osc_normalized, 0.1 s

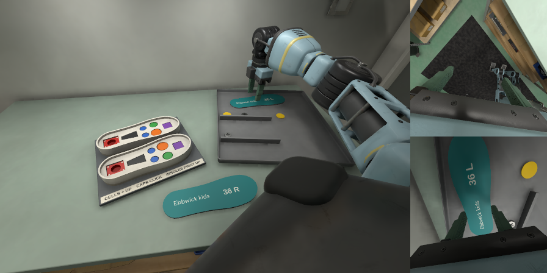R 540 -639 47, 0 1 -100, -90 44 0, 55. L 359 480 320, 0 0 -100, 0 -100 0, 110. Base. Head -41 44. Camera 187 -55 422, 54 -48 -69, -66 -75 0

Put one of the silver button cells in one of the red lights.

[-0.017, 0.050, 0.020, -0.001, -0.001, 0.144, 0.35, 0.000, 0.000, 0.000, 0.000, 0.000, 0.000, -1.00, 0.000, 0.000, 0.000, 0.000, 0.000]
